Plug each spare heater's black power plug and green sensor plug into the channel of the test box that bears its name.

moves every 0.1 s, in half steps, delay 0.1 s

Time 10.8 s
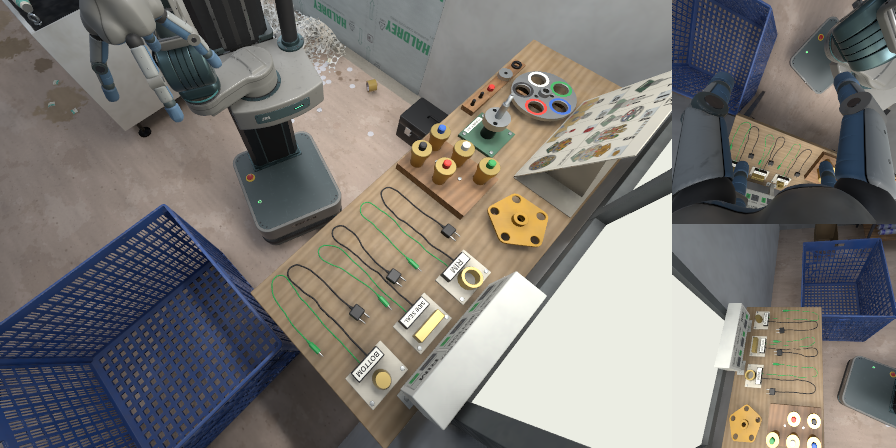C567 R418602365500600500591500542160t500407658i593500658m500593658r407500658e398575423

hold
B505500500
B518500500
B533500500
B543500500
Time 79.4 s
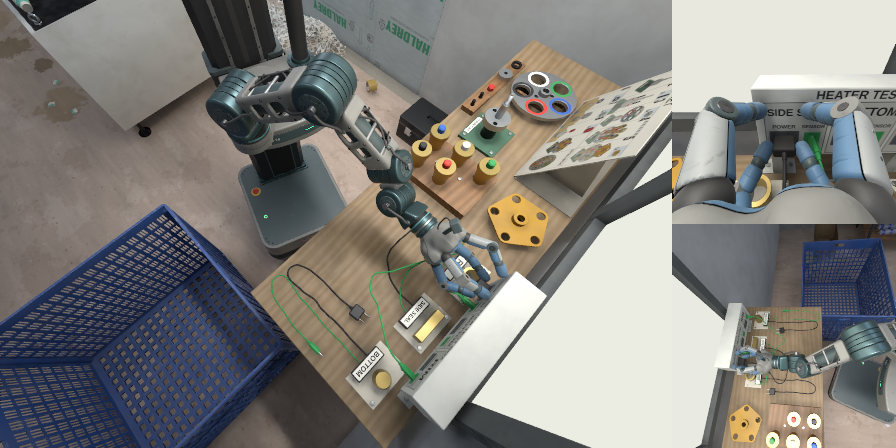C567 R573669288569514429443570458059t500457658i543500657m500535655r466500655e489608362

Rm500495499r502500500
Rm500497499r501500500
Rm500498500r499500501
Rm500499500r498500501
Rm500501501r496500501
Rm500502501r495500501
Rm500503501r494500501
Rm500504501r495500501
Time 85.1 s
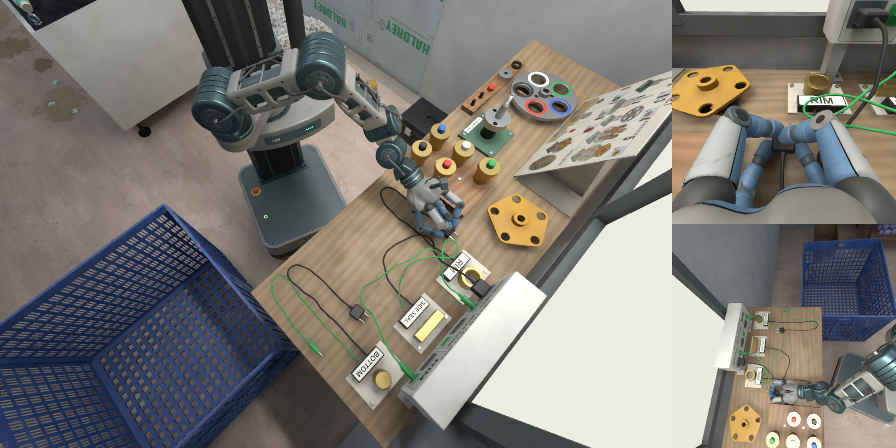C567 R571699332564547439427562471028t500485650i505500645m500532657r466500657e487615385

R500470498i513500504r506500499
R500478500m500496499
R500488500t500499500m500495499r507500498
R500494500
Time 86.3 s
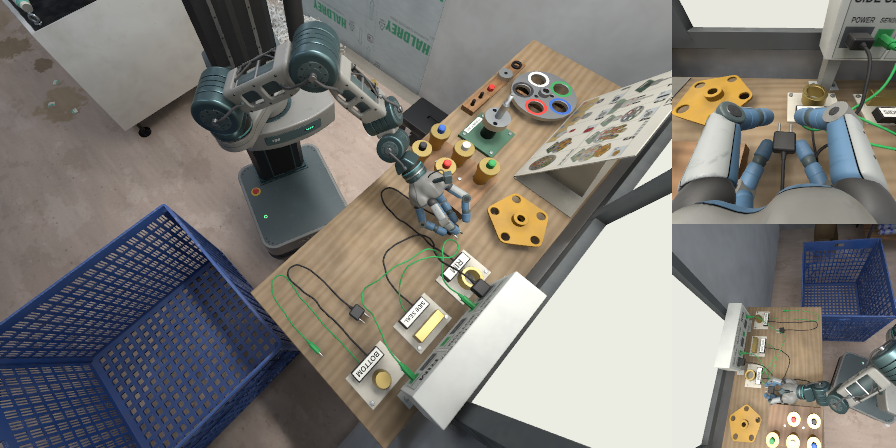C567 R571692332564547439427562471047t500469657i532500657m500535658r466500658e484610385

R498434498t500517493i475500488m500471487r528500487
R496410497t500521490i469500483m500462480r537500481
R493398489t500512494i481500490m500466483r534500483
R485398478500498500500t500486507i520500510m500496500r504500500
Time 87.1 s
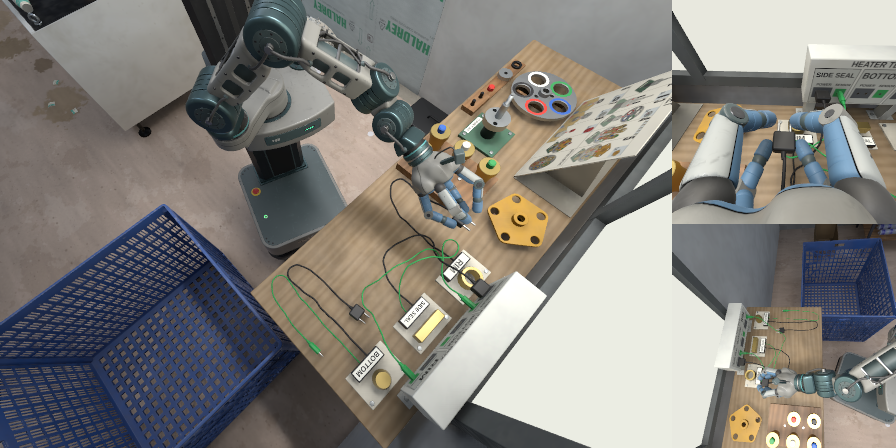C567 R565661323565547440428562471044t500472657i526500656m500534659r465500659e467592381

R444498408m500490497r510500497
R444504408r510500497
R444504408m500489496r511500496
R442504408m500488496r512500496
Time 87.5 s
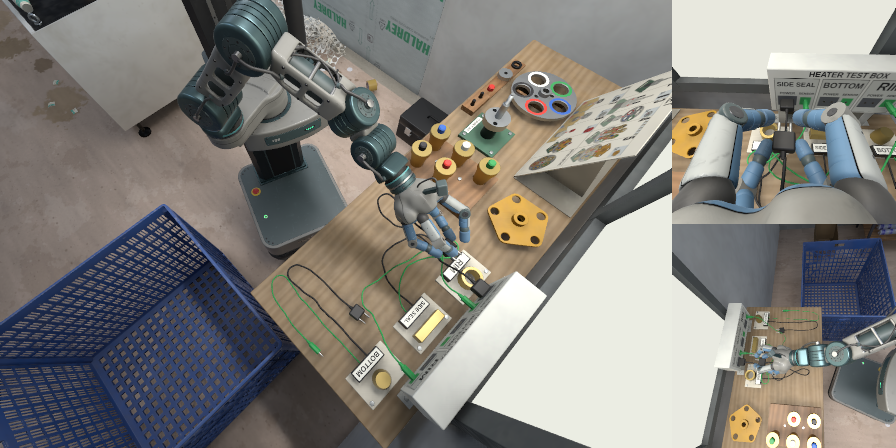C567 R554660304565547440427562471044t500471658i529500657m500534659r466500659e459591373

R442504407m500487496r513500496
R442504408m500487495r513500495
R444504408m500486495r514500495e466522456
R444506408500498500500m500485495r515500495
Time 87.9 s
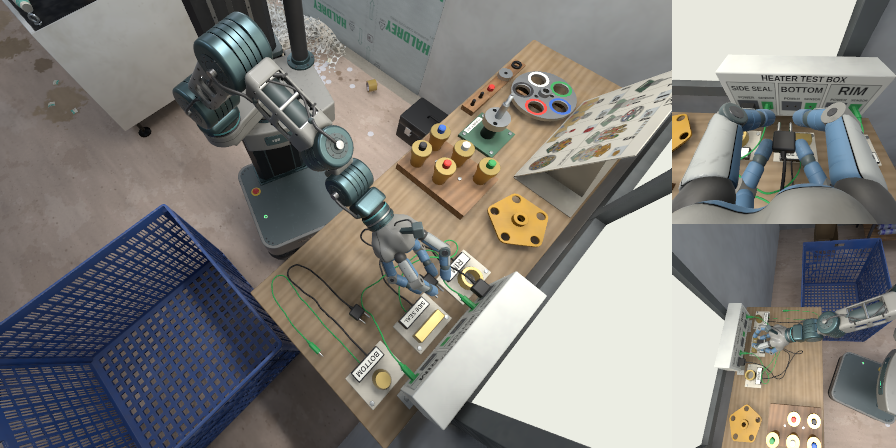C567 R542661285565547440427562471044t500471658i529500657m500534659r466500659e452593364

R449508414m500484494r515500494
R464516422r516500494
R484526437m500483494r517500494
R500534450m500482493r517500493
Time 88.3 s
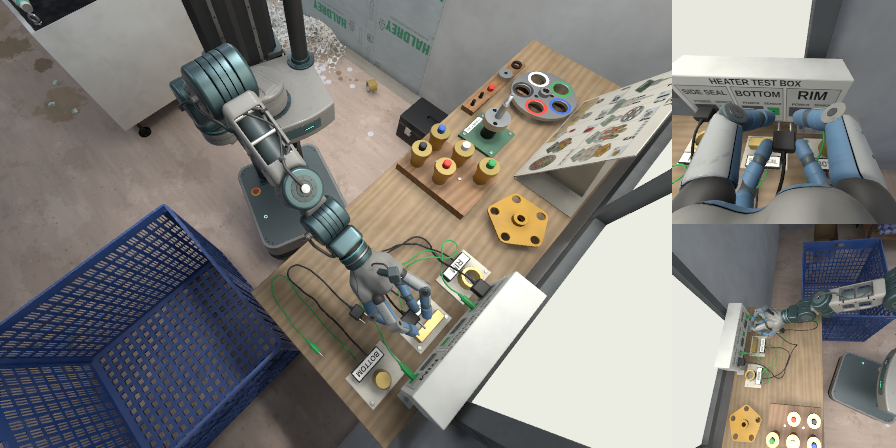C567 R532663266565547440428562470044t500471658i529500657m500533659r467500659e447598353

R508534465r518500493
R507524479m500481493r519500493
R503512492m500480492r519500492
R502502498r520500492
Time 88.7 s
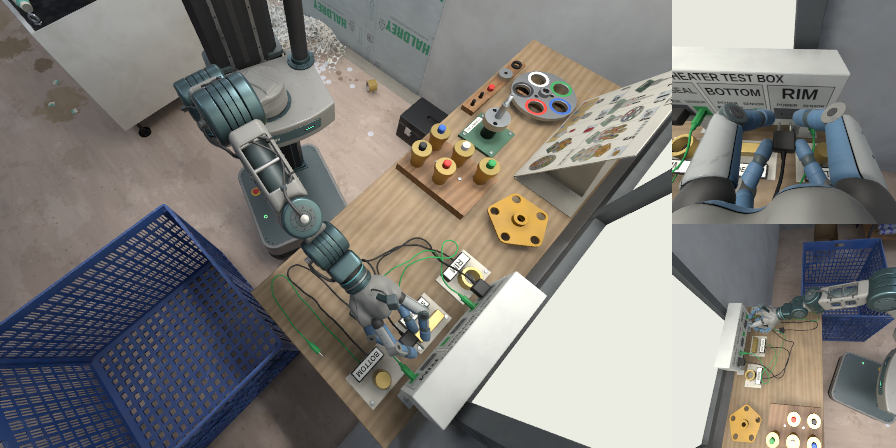C567 R532669258565547440428562470044t500471658i529500657m500533658r467500658e450604346

Rm500479492
R500500500m500478491r521500491
hold
R500500498m500477491r522500491
R509502491r523500491
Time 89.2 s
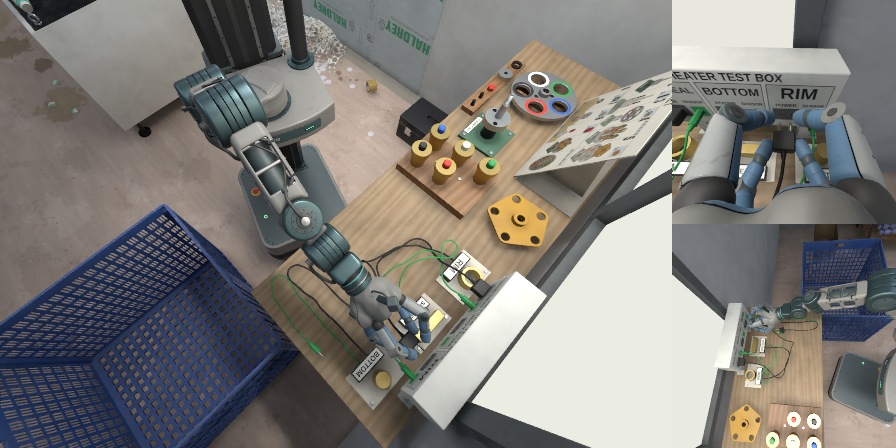C567 R533670258565547440428562470044t500471658i529500657m500533658r467500658e450605346

R516502484502502500500m500476490r523500490
R518502482m500475490r524500490
R516498484m500474489
R512500486r525500489
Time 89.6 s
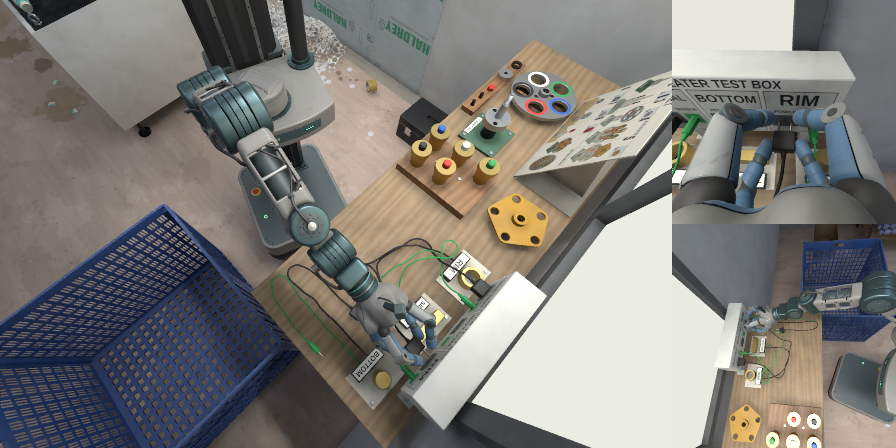C567 R536670255565547440428563471043t500471658i529500657m500533658r467500658e453607344

R511500489m500473488
R507498493r526500489
Rm500473488r527500488
R504498498500500500500m500472488r528500488
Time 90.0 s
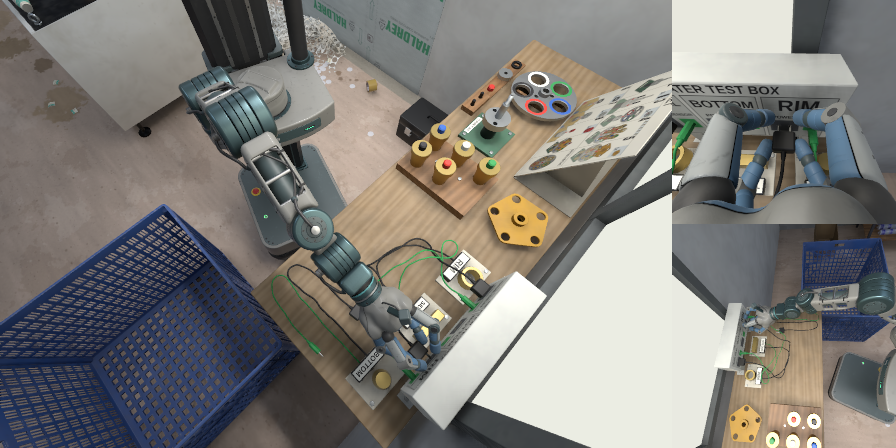C567 R537670253564548440427563472043t500471658i529500657m500532658r467500658e455608343

hold
R504500498m500471487r529500487
hold
Rr530500487
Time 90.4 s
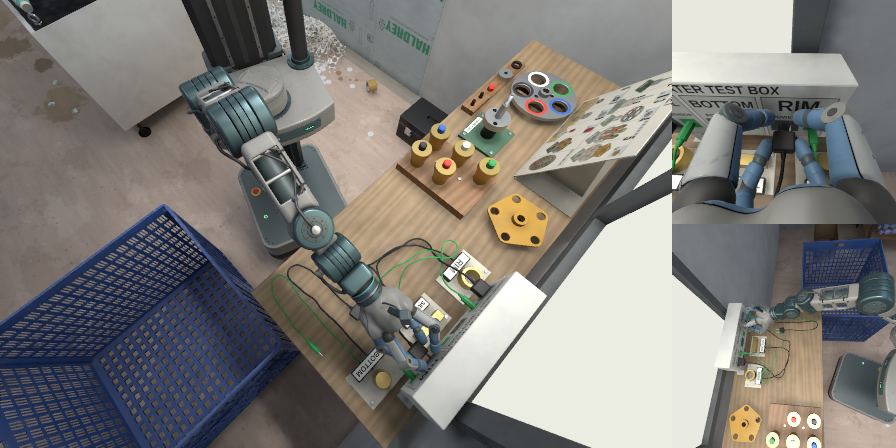C567 R537670253564548440427562472043t500471658i529500657m500532658r467500658e455608343

R507498495m500470486r531500486
R507498493
R509498493m500469486r532500485
hold
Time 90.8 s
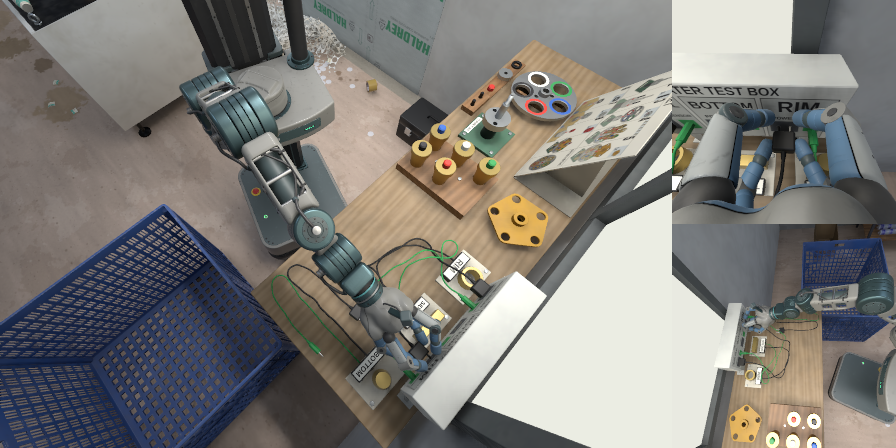C567 R537670253564548440427562472042t500471658i528500657m500532658r467500658e455608343

R507500493m500468485r533500484
Rt500499500i502500501r534500484
hold
Ri503500502m500467485r535500483
R505500495498500498500m500467484
R502500500489500491500i504500502m500466484r536500482
R499502504482498482500t500498500
